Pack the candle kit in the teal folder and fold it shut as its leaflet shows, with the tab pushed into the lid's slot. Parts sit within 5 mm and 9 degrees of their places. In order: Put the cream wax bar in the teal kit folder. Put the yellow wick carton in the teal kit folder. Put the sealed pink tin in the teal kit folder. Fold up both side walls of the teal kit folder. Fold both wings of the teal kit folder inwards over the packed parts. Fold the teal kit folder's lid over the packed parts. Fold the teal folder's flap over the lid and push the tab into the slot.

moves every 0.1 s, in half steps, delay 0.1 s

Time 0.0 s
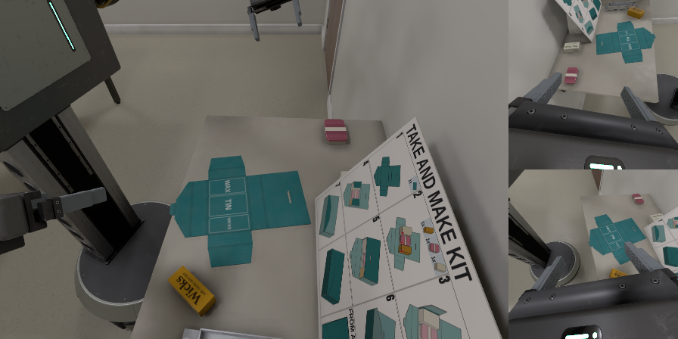C548 R428591319530562572595472484110e356572242 L512593457516561422406532506110e446563537

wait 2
Le503512497
Le506522493
Le509524492
Le509524492
Le509528490
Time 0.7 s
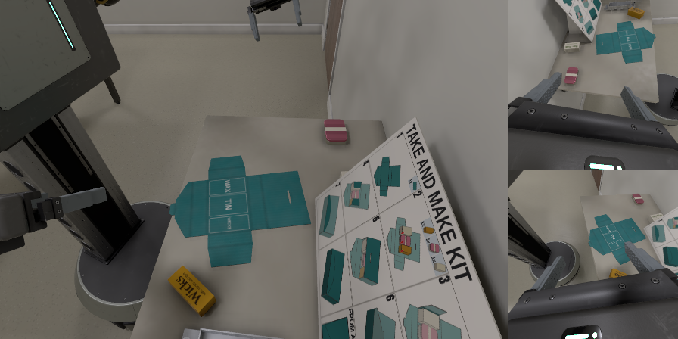C548 R428591319530562572595472484110e356572242 L512593457516561423406533506110e447568536

Le512528489
Le512524489
Le512528487
R509498497502506501462 L499506496e512526487
R536490485503524503500 L503526484501500502500e503506497
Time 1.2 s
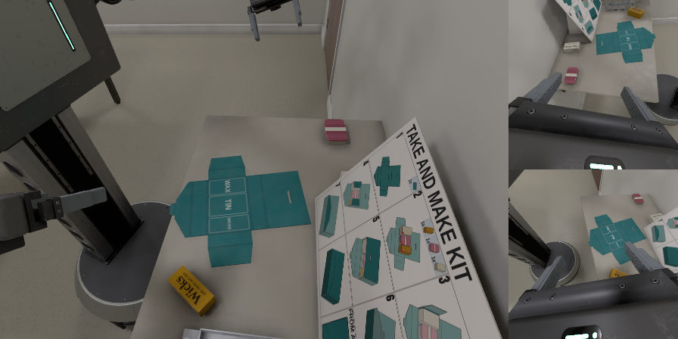C548 R428591318531562572595472484110e356572242 L512593457516561422406533506110e450576533

R561484476505542504500 L507550471503498505500e498482506
R575482472507550506500 L512566460502498507500e508478502
R576484470507552506500 L517572449502498509500e524492488
R571490471507550504500 L525566445502496509500e538508476
R564494473507550504500 L530558442502496507500e546522465
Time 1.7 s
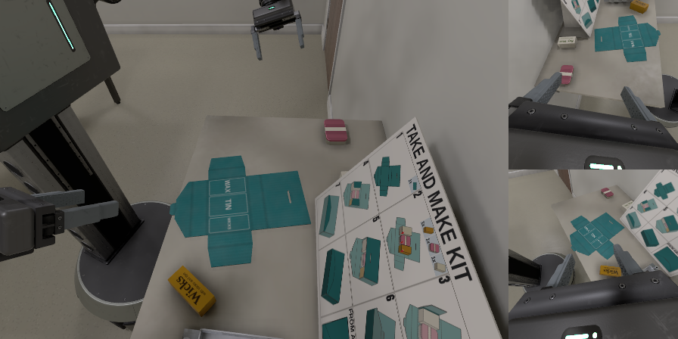C548 R445587312554561559582478448072e362573243 L515608447513564424404526506110e455573531

R557500475507552506500 L534552435502496509500
R555504475505552506500 L540544426503496509500
R555510477505554504500e544488507 L548536420503496509500
R552516478507554504500e543472504 L553526418504496507500e572530417
R544524478507554506500e546462505 L553518418504498507500e571506421
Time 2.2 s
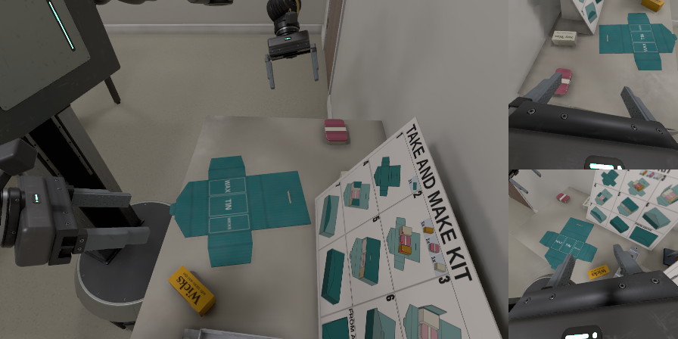C548 R460588305573561532550486415072e373570244 L526620428510566426402518503110e472585512

R535530479507556506500e557458511 L555510418504498507500e569492420
R530538484507556506500e566454515 L557508419502496507500e565484419
R527542487507554506500e579448523 L561508422502496507500e561482414
R522548488507554506500e590442535 L561508422502496509500e558476409
R515556490507554506500e602436549 L559508421503496509500e554472401
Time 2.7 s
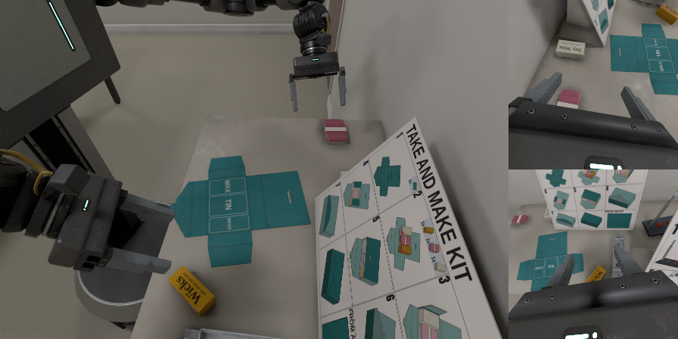C548 R469598301577564499504494400072e391558249 L541623406506569428401510502110e489581489

R510560495507552506500e612412564 L556506423504496507500
R504564495506552508500e618394589 L554508422502496507500
R497568495504552507500e621398613 L555508427502496507500e535456387
R495574496504554507500e616426630 L553510428502496507500e531444374
R495570496507552506500e597462624 L547506439503496505500e519442372
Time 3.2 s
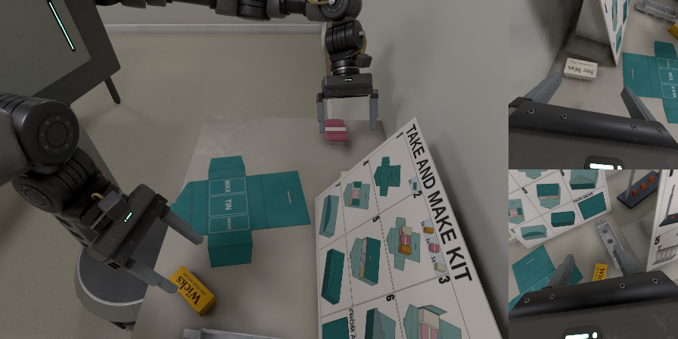C548 R471615300566569469458499409072e421536273 L555625386502571430400502500110e500570458

R490566497507548506500e572490609 L533508451e510454376
R492544500503532505500e544500569 L522500473502498501500e501468419
Re518500530 Le498486466
hold
R498500501
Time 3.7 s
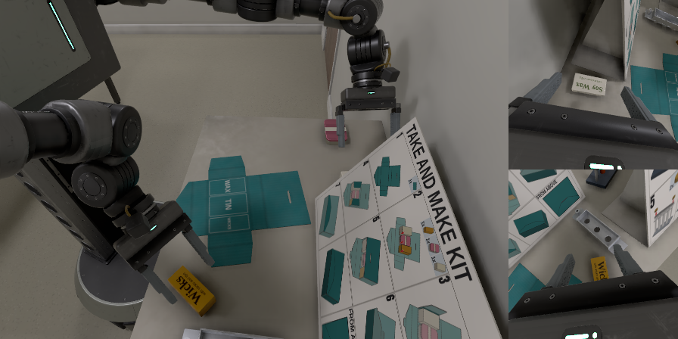C548 R470626299553572454434500425072e431535288 L561626377501572431400500498110e500563440

L501502498
R494528505e511508518 L501528490
R488560511e525520541 L499560481e492530471
R485578514e532534553 L500578479e487542459
R485578514e527550541 L502580480e483548453
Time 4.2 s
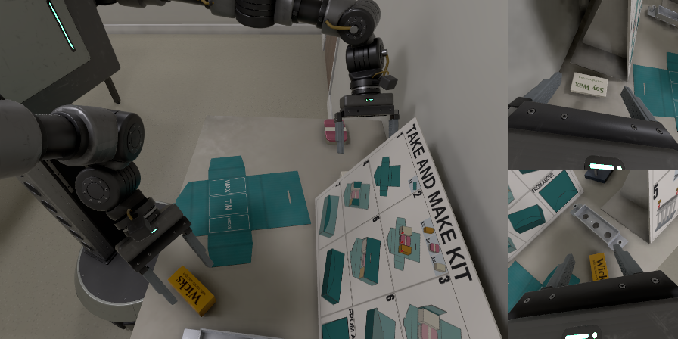C548 R468634301552572454434500425072e435539295 L561634375501572431400500498110e499568435

R486570513e517558526 L502572480e481548457
R487560509e510554515 L499560481e482546470
R488548507e507544512 L500546485e485540481
R491536508 L501538490e488534490
R496520505 L502524494e493520496
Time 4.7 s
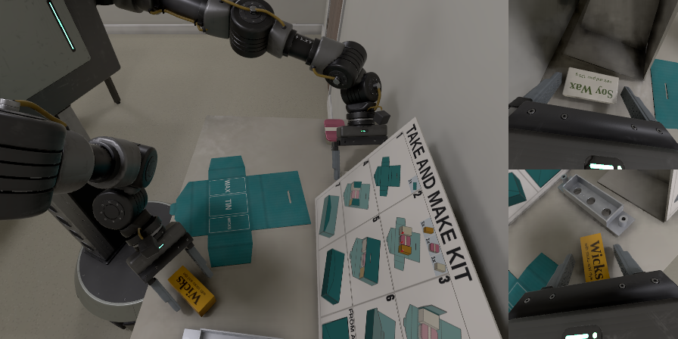C548 R465650303552572454434500425072e439552300 L561650370501572431400500499110e494579427

R498508501
hold
hold
R500498500500500500497 L500500500500500500497
hold
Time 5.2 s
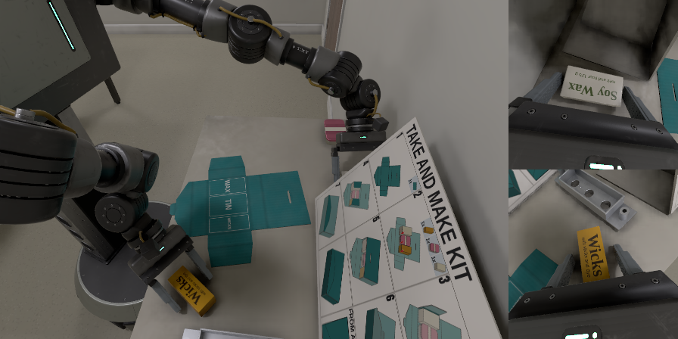C548 R465652304552572454434500424072e439553300 L561652370501572431400500498110e494581427

R500500500500500500497 L500500500500500500497
hold
R500500500500500500497 L500500500500500500497
hold
R500500500500500500497 L498500499500500500497
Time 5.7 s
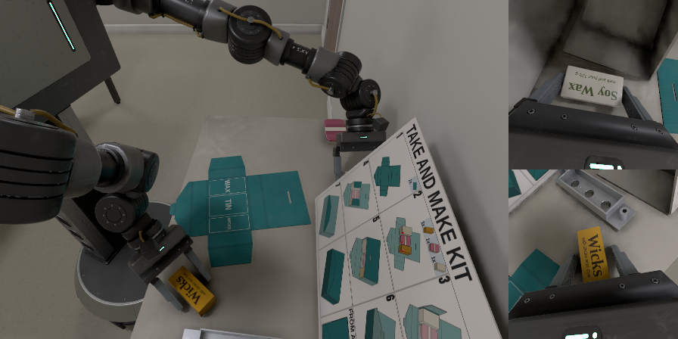C548 R465652304552572454434500424063e439553300 L561652370501572431400500498102e494581427

hold
R498500499500500500497 L500498500500500500497
hold
R500500500500500500497 L500500500500500500497
hold
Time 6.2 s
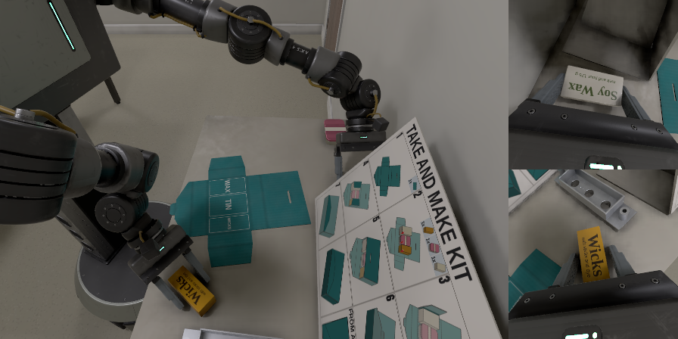C548 R465652304552572454434500424054e439554300 L561652370501572431400500498095e494581427

R499498502500500500497
hold
R500500500500500500497
hold
R500500500500500500497
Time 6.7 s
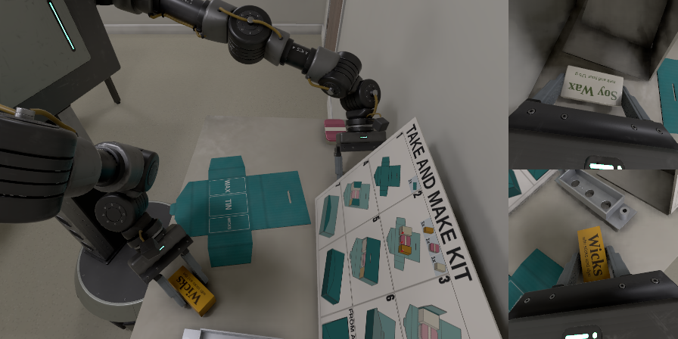C548 R465652304552572454434500425048e439553300 L561652370501572431400500498095e494581427

hold
R500500500500500500497
hold
R500500500500500500497
hold
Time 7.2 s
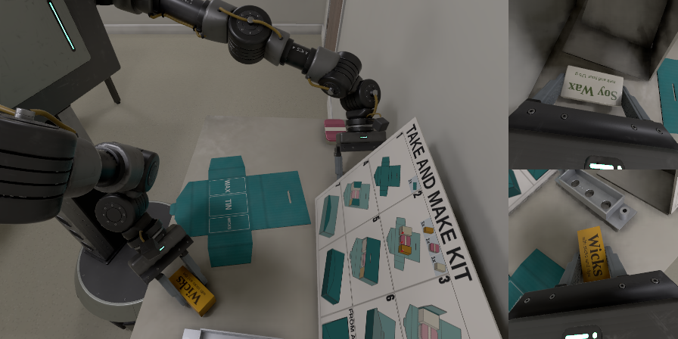C548 R465652304552572454434500425040e439554300 L561652370501572431400500498095e494581427

R500500500500500500497
hold
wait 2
R500470500 L500472500e520464539
R503440505500498500500e502438509 L495446503500498500500e532438574
R510434524500488500500e500432513 L478434512e533440608
